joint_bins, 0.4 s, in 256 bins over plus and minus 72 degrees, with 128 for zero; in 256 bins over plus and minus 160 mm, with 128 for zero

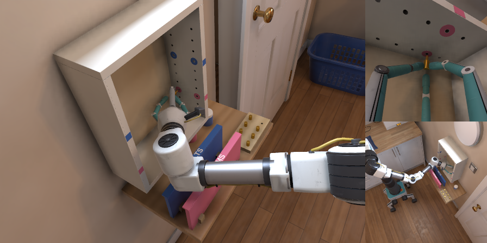R joints 42 18 -54 55 -35 -72 -71, 811 -372 194, 66 -70 -26, -6 29 -96, 15, tips 0 -11 200, 10 7 200, -16 9 200. Torso joints 433. Base. Camera 326 82 759, 49 -49 -72, -77 -62 -10

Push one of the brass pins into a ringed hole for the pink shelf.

128 129 128 128 128 129 128 0 128 128 128 128 128 128 128 128 128 128 128 128 128
